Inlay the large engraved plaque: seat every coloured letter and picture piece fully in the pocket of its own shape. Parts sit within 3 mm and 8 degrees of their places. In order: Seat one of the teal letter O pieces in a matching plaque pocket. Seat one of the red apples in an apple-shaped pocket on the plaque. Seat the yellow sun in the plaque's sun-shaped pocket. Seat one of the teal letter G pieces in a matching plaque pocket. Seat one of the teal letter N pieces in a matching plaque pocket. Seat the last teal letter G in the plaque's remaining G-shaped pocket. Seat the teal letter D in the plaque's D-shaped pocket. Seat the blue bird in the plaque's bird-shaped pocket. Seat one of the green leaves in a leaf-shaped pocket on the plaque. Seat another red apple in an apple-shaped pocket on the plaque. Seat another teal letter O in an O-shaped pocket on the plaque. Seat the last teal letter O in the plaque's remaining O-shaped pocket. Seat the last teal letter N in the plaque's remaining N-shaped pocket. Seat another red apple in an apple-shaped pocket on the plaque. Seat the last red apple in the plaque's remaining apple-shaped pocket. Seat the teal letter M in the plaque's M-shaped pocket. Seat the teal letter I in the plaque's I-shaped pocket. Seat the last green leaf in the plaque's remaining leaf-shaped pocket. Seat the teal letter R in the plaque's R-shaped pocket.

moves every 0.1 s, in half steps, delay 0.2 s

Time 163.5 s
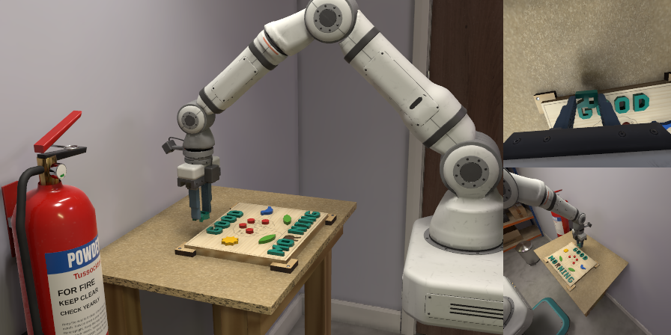C517 R470634598500600500544500590035e540523574

R582500469500422500500
R582500469500422500500
R582498469500424500500
R582498469499424498500
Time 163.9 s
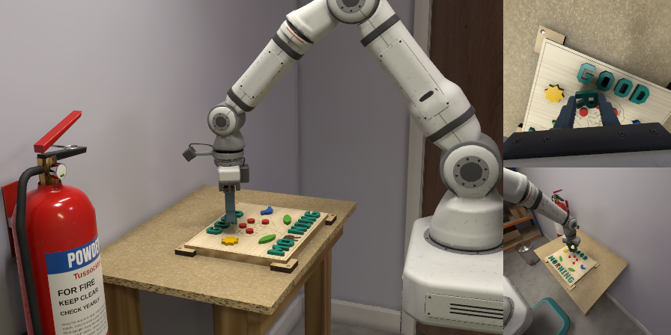C517 R489634590500600500483500599035e553512570

R582498469499422498500
R582498469500422500500
R581502470500426500500
R575508472502430499500
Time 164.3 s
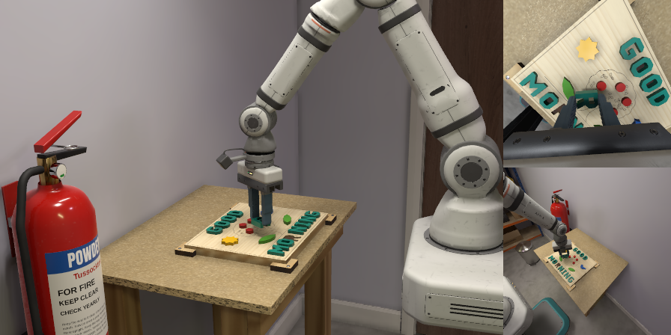C517 R506634584500600499434500575035e563505566

R556518478502446499500
R533526486499468498500
R515524494499486498500
hold
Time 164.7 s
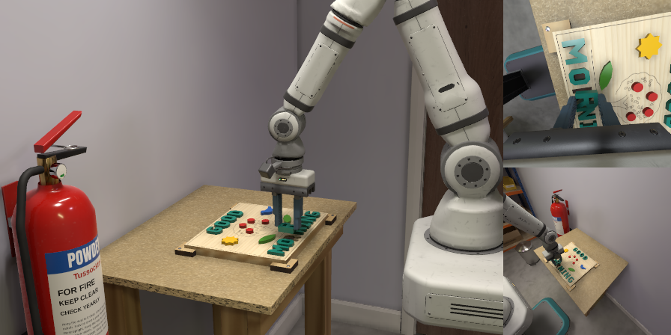C517 R518637579500600500411500546035e569503564

hold
hold
hold
R501500502
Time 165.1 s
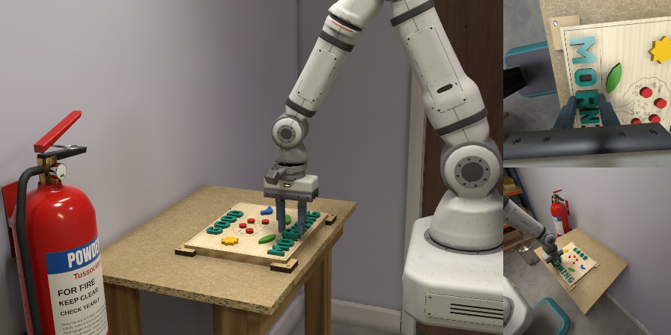C517 R519639579500600500409501543035e567503564

R503502501
R503506501
R500510500
R500510500
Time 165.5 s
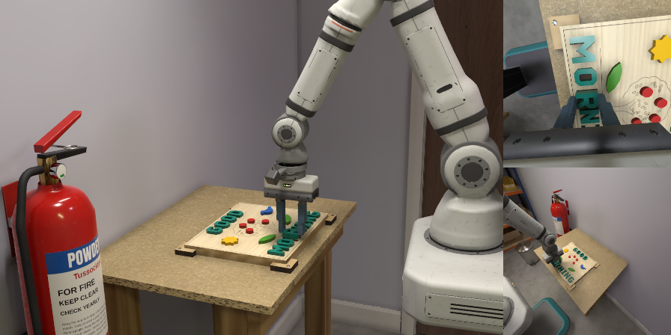C517 R519639579500600500410500543035e567503564

R500510500
R500510500
R500500500
hold
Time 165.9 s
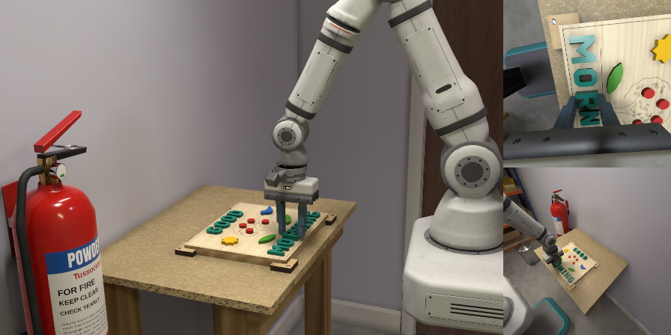C517 R519641579500600500410501543035e566504565

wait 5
R500500500
hold
hold
R498500501
R498502501
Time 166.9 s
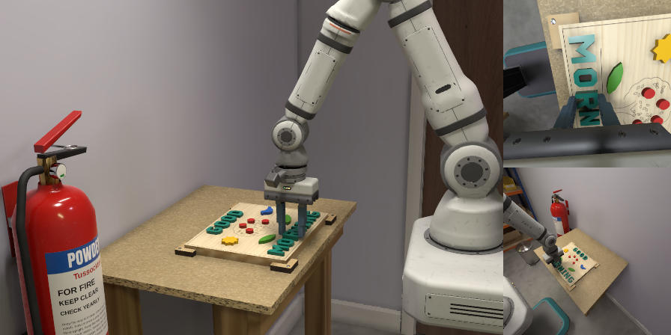C517 R519641579500600500410500543035e566504565

R500502500
R502504499
R502506499
R500506500
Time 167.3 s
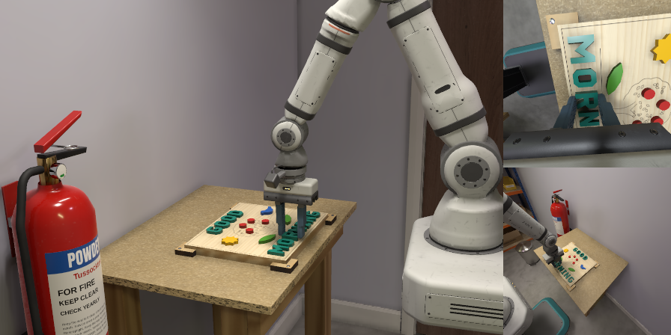C517 R519641579501600500410501543035e565504565

hold
hold
R500502500500500500510
R500502500500500500506
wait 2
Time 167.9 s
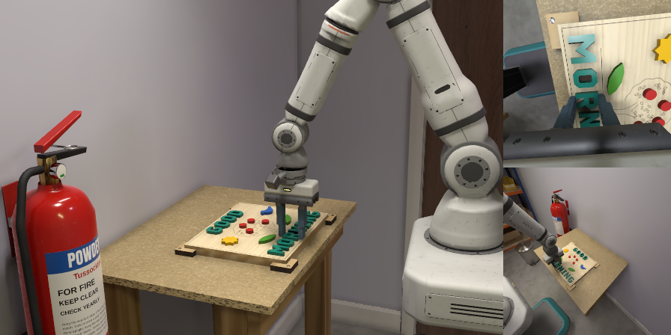C517 R519642579500600500410500543035e565504565

R500496500
R500480500
R500458500
R500430500
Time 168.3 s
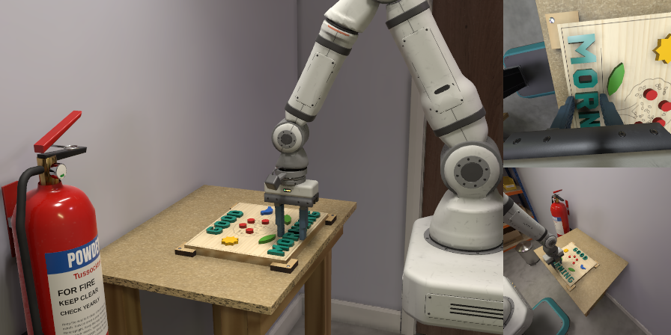C517 R519642579500600500410501543041e566504565

R501410502
R501398502
R503392503
R503390503
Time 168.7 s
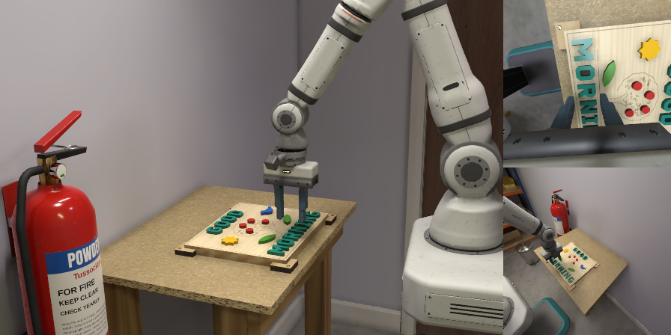C517 R519629579500600500410500543041e576500562

R506392504
R509398507
R516414511
R524450516
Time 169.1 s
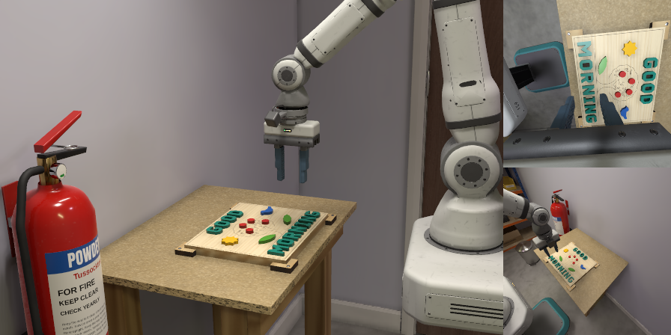C517 R520604580500600500410500543041e596495556

R525482518
R516498511
R506500504
hold
